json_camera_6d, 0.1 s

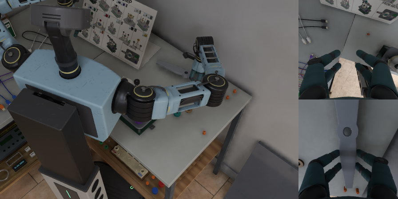R 235 -104 1551, 1 59 81, 51 -70 50, 33, tips 18 -25 130, 19 24 131, -19 22 130, -19 -22 130. L -339 -305 1429, 0 59 80, 92 32 -24, 36, tips 19 26 131, 19 -26 131, -19 -26 131, -19 26 131. Base. Camera 1230, 0 -59 -81
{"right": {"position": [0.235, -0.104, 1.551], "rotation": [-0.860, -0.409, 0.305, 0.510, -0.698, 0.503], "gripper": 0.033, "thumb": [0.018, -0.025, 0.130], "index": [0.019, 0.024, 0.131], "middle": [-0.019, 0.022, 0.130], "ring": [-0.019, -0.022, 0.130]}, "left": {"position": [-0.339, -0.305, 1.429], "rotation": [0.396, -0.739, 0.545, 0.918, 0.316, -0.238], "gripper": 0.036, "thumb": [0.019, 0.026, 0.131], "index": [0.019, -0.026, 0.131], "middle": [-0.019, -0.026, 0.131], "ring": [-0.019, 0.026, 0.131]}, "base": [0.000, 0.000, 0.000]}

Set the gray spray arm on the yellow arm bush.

{"right": {"position": [0.233, -0.111, 1.540], "rotation": [-0.860, -0.411, 0.301, 0.510, -0.698, 0.503], "gripper": 0.018, "thumb": [0.018, -0.003, 0.122], "index": [0.019, -0.009, 0.114], "middle": [-0.019, -0.008, 0.116], "ring": [-0.019, 0.008, 0.115]}, "left": {"position": [-0.339, -0.305, 1.428], "rotation": [0.396, -0.739, 0.545, 0.918, 0.316, -0.239], "gripper": 0.036, "thumb": [0.019, 0.026, 0.131], "index": [0.019, -0.026, 0.131], "middle": [-0.019, -0.025, 0.131], "ring": [-0.019, 0.025, 0.131]}, "base": [0.000, 0.000, 0.000]}
